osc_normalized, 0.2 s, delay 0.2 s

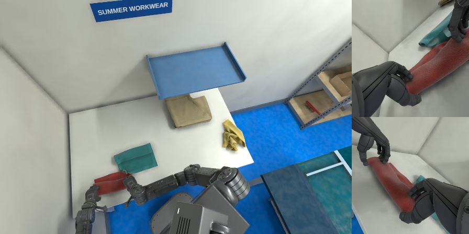R 423 121 45, 10 16 -98, 99 -9 9, 42, tips 13 12 104, 18 66 105, 3 67 105, -11 67 103, -23 69 92. L 501 269 39, 8 -9 -99, -90 42 -11, 42, tips 13 -12 105, 18 -67 105, 3 -67 105, -11 -67 102, -23 -69 92. Base. Camera 170 49 1214, 32 -35 -88, -66 -75 6

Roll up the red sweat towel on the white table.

[-0.003, 0.001, -0.033, -0.002, -0.038, 0.002, -0.05, 0.000, 0.000, 0.000, 0.000, 0.000, 0.000, 0.000, 0.000, 0.000, 0.000, 0.000, 0.000, 0.000, 0.000, 0.000, 0.004, 0.002, -0.022, -0.017, -0.022, -0.001, -0.06, 0.000, 0.000, 0.000, 0.000, 0.000, 0.000, 0.000, 0.000, 0.000, 0.000, 0.000, 0.000, 0.000, 0.000, 0.000, 0.000, 0.000, 0.000]
